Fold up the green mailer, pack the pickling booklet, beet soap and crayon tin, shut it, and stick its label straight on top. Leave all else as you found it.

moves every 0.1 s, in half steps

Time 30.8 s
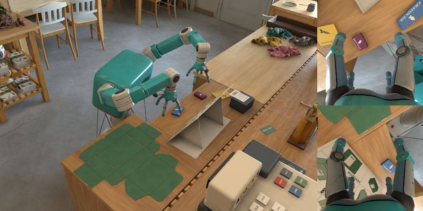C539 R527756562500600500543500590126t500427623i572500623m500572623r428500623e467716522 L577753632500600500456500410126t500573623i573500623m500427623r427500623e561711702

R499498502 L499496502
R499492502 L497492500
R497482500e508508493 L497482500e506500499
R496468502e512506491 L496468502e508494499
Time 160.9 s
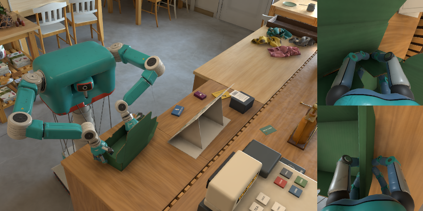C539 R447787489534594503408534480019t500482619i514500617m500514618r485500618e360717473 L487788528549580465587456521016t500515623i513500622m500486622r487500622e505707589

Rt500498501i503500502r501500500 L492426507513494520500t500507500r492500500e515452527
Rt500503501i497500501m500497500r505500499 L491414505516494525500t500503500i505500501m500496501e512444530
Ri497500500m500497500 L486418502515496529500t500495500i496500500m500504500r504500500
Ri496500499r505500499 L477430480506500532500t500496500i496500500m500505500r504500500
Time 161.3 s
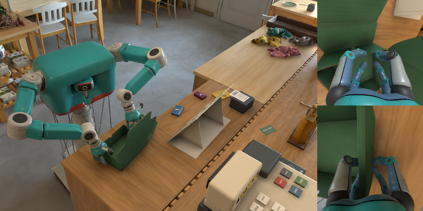C539 R447788489534594503408534480018t500484620i514500619m500515619r486500619e360717472 L485771528533591474594472520023t500518623i518500623m500482623r482500623e508697595

Rt500500501i499500500m500499500r503500500 L479464478498502522500t500495500i495500500m500505500
Rt500499501i500500501m500500501r502500501 L490490490t500495500i495500500m500505500r504500500
Rr502500500 L498498499i495500500m500505500r504500500
Lt500496500i495500500m500505500r504500500
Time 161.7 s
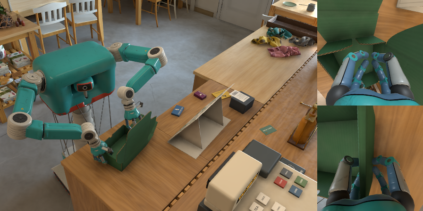C539 R447788489535594503408534480019t500483621i515500620m500516620r486500620e360717473 L483769525527593473596478520012t500513623i513500623m500487623r487500623e508696596

R499498502t500503499i497500499m500497499r505500498 L499498502t500496500i495500500m500505500r505500500
Ri496500498m500496499 Lt500496500i495500500m500505500r504500500
Rt500504499i495500498m500495499r506500498 Lt500495500i495500500m500505500r505500500
Rt500501500i498500499m500497499r504500499 L490494487497502508500t500495500i494500500m500506500r505500500
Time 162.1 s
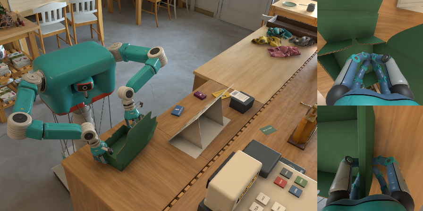C539 R447788489535594503408534480017t500485621i514500620m500515620r487500620e360717473 L482769525526593473596479520003t500508623i509500624m500492624r491500623e508696596

L475488460493504519500t500495500i494500500m500506500r505500500
R502498501 L464486442489506527500t500495500i494500499m500505499r506500500
L461486437487508530500t500495498i492500496m500508496r507500497
Ri497500499r505500498 L457488429483508535500t500493497i490500495m500510495r509500496
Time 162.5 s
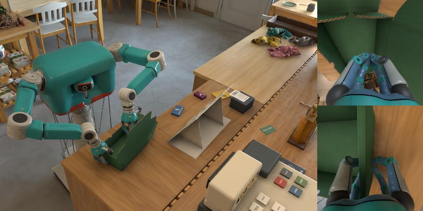C539 R447787489535594503408534480017t500484621i514500620m500515620r486500621e360717473 L475766512506593464599500516000t500507625i507500625m500493625r492500625e508701593

Ri498500499r504500498 L449490412479510540500t500494497m500509496r508500496
L445494402477512540500t500493496i490500495m500509495r509500495
L446498403478510538500t500494497r508500496
L453506413483506532500
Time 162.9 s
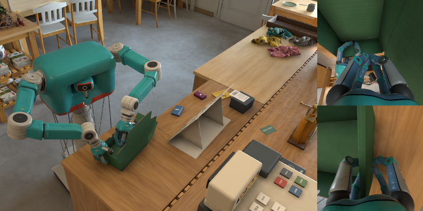C539 R447787489535594503408534480017t500484621i514500620m500515620r487500621e360717473 L463766491477584451595530507000t500506624i507500625m500494625r493500625e503713586

L462516425490504520500
L474516449495502509500i491500495
L487506477
hold
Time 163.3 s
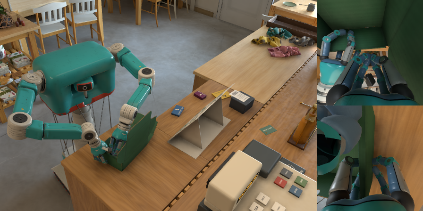C539 R447787489535594503408534480017t500484621i514500620m500515620r486500621e360717473 L459768482471581449593536505000t500506625i507500625m500494625r493500625e494720579

Lt500494496
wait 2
Ri498500500
R498498503 L498496503t500495497m500508496
L498494503i492500496r507500496
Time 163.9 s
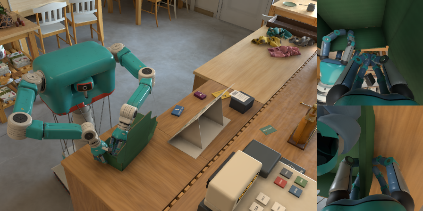C539 R447787489535594503408535480017t500484621i514500621m500515620r486500621e360717473 L459768482471581448593536505000t500507624i507500625m500494625r493500625e495719579

hold
hold
hold
R499500502 L498508499500498500500
R499502502 L498518499500496500500m500507495
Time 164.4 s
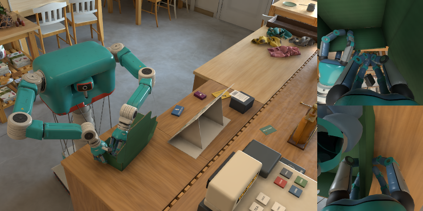C539 R447788490535594503408535480017t500484621i514500621m500515620r487500621e360717473 L459769482472581448593536506000t500507624i507500625m500493625r493500624e495720579

R499504502i497500499r505500498 L498524496500496500500
Rt500502499i496500498m500496499r506500497 L498520496499496502500t500495497
Rt500503498i495500497m500495498r507500496 L500512497i493500496
Rt500504498r508500496 L502502501500498500500m500507496
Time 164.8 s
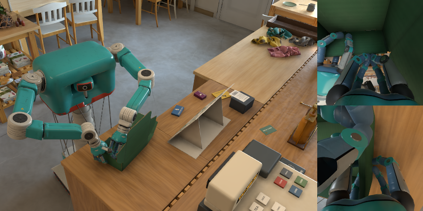C539 R447788489535594503408535480017t500485621i514500620m500515620r487500620e360717473 L458773481472580447593537508000t500507624i507500624m500493624r493500624e494722579

hold
Rm500495498 Lt500496497r506500496
Rt500503499 L502502501
L502506501
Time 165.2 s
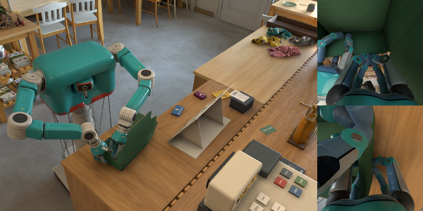C539 R447788489535594503408534480016t500485621i514500620m500515620r487500620e360717473 L458773481472580447593537508000t500507623i506500624m500493624r493500624e494722579

L500512503
L503518502i495500497r506500497
L503522502t500492496i490500494m500512493r511500494
L503528502t500489494i485500491m500516490r516500491
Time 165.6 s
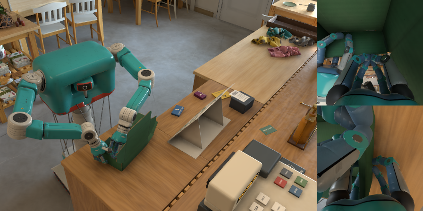C539 R447788489535594503408535480016t500485621i514500620m500515620r487500620e360717473 L458773481472580446592537508000t500506622i506500623m500493623r493500623e494722579

L505534504t500489495
L505536504m500516491
L505538504i485500492m500517491
L504540505t500490495
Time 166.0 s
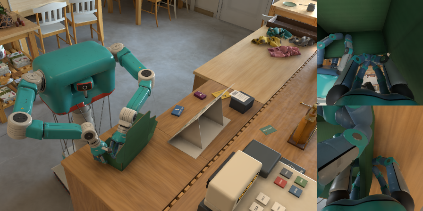C539 R447788489535594502408535480016t500485621i514500620m500514619r487500621e360718473 L458774481472579445592538507000t500505622i505500623m500494624r493500623e494723579

L504542505i484500492r516500491
Rm500496499
Lt500489495m500518490r517500491
L503544502
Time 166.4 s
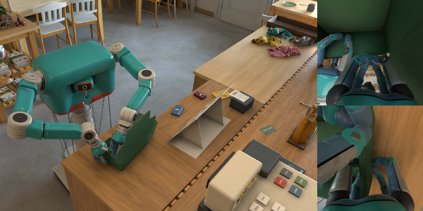C539 R447788489535594502408534479016t500485621i514500620m500514620r487500621e360718473 L458774481472579445592538507000t500505623i505500623m500494624r493500624e495723579

hold
L504546505i484500491
hold
Rt500504498
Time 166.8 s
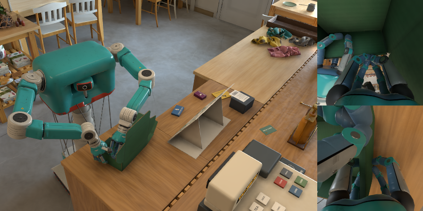C539 R447788489535594502408534480016t500485621i514500620m500514620r487500621e360718473 L458773482472578445592538507000t500504623i505500623m500494625r493500624e495723580

Rr509500495
Rt500506496i492500496m499492497r512500493 L503540502t500487493i480500488m500522486r521500487
Rt500514491i481500488m500481489r523500484 L503516502t500479485i469500476m500532474r531500475
Rt500521485i472500479m500473480r531500474 L502488504507502498500t500476482i465500470m500536468r535500469
Rm500472480 L506462515505508494500t500490492i480500485m500521483r520500484
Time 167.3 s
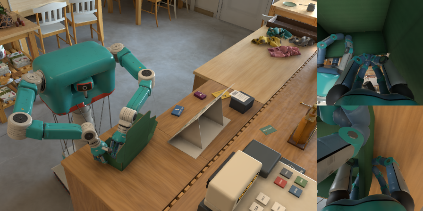C539 R447788489534594503408534480014t500486620i513500619m500514619r488500620e360717473 L459773482472580447593537508000t500505623i506500624m500495624r494500624e494722579

Rt500515490i478500485m500478486r524500482 L511442531499518489500t500516501i510500499m500490498r489500499
R500496503t500503499i492500496m500492496r508500496 L525456570494540475500t500543500i537500500m500463500r461500500
R500492503t500497501i501500500m500501500r498500501 L537478602493558464500t500541501i543500500m500457500r456500500
R502484501t500496501i503500500m500503500r497500501 L545490621491568455500i538500500m500462500
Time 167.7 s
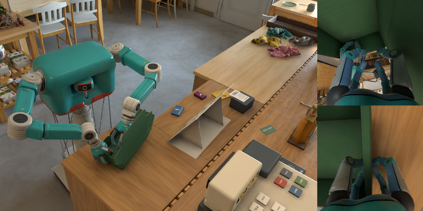C539 R447788490534594503408534479014t500486620i513500620m500514620r487500620e361717473 L464765495473583452596520482054t500538625i530500625m500470625r468500625e505715588

R500474500t500496500i504500500m500504500r496500500 L545492625491572453500t500513498
R499448502501498498500t500496500i505500500m500505500r496500500 L545492628493574454500t500506499m500491499
R500426503500496500500t500484502i516500502m500517502r483500501 L545492628493574454500
R509420512498498509500t500481503i520500503m500520503r477500502 L546492627491572455500
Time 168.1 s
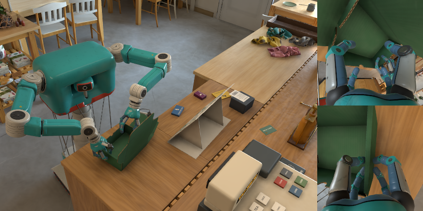C539 R448778490535594504409535478028t500479621i519500620m500520620r481500621e359712473 L473764522479589459574487434087t500550623i550500623m500450623r450500623e519709608

R516432528498498522500t500484502r481500502 L546494627491570455500
R532468553497500540500i511500502r490500501 L549500624491564460500
R542504570496504555500 L552508619487556467500e526486629
R531546554495504542500i503500500r499500500 L558520611483538487500e517502647
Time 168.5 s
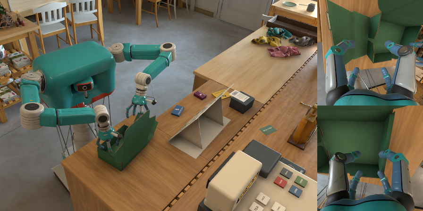C539 R453771500508600501403508478060t500463623i536500623m500536623r463500623e379706479 L484764548487590459530464411088t500551623i551500623m500450623r449500623e526705633

R513574525497502518500t500499500 L564534603478522503500e504512662
R499584507 L567542597475512513500
R498574503500500500500 L565546589474508518500
R500554503 L551552568479504514500
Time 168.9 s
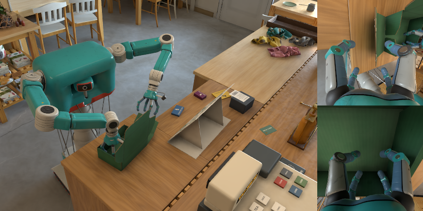C539 R454787503500600500402500479061t500462623i537500623m500537623r463500623e387715483 L497772569476580446523450416088t500551623i551500623m500450623r449500623e523708667

R498536499 L531554539488502506500
R498518499 L512536514494500501500
R497516498m500501501
Rr499500501 L501500498
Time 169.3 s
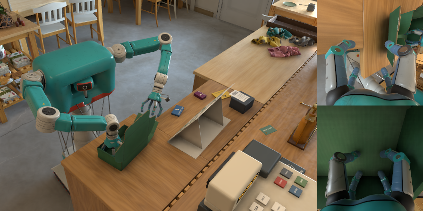C539 R455790503501600500402501479061t500463623i537500622m500537622r463500622e387717483 L501780574474576440524445420088t500551623i551500623m500450623r449500623e521710672

L500498500
Ri501500501 L500500497
Rr499500502 L493510477503502500500
Rt500499501m500502502 L486520456504504498500
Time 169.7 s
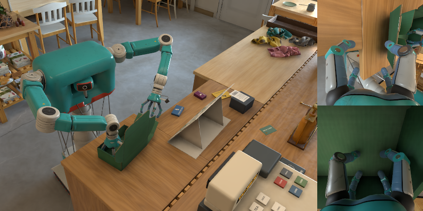C539 R455790503500600500402500479061t500462623i537500623m500537623r463500622e387717483 L500782571473577442523446419088t500551623i551500623m500450623r449500623e522711670

L478514450
Ri501500502 L473502454
L471488455496502502500e510506457
L470478454491502505500
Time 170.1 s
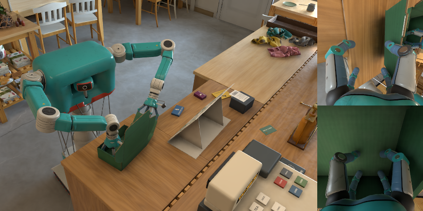C539 R455790503500600500402500479061t500462623i537500623m500537623r463500623e387717483 L494781561472576441522445419088t500551623i551500623m500450623r449500623e525715660

Rm500503501 L470474454
L469476456498500503500
Ri502500501r498500501 L468480453
L468486453
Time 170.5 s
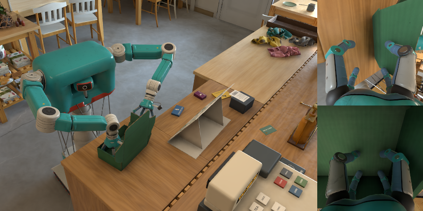C539 R455790503500600500402500479061t500462624i537500623m500537623r463500623e387717483 L488777552470574440523444420088t500551623i551500623m500450623r449500623e527717651

Rm500504500 L467490451
L465494450
L465496450
Ri503500500 L466494449501500498500e495508438
